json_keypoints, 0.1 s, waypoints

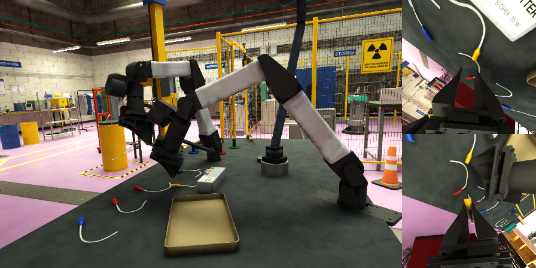R 416 -185 1012, 18 32 -93, -4 95 31, 13. L 367 -113 910, 15 -54 -83, 56 73 -38, 29. Camera 717 576 1159, -55 -82 -16, -82 57 -6
{"right": {"points": [393.8, -222.4, 1123.5, 416.3, -200.1, 1006.6, 415.1, -169.0, 1016.9]}, "left": {"points": [349.6, -47.5, 1009.3, 381.2, -94.7, 900.8, 353.5, -130.9, 919.6]}}

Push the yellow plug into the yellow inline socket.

{"right": {"points": [395.5, -225.2, 1130.8, 416.6, -190.8, 1017.2, 420.4, -170.5, 1026.3]}, "left": {"points": [351.0, -52.6, 996.9, 382.5, -100.7, 888.7, 354.3, -136.4, 907.7]}}
